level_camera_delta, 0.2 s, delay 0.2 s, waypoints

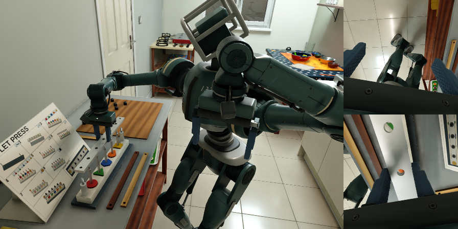R -274 566 849, 0 100 0, -98 0 19, 36. L 121 316 454, 0 100 0, -90 0 43, 110. Base. Camera 740, 1 47 88, 100 -3 0

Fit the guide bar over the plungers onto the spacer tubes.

R500513494500498500464 L500499500501501500500 B500500500
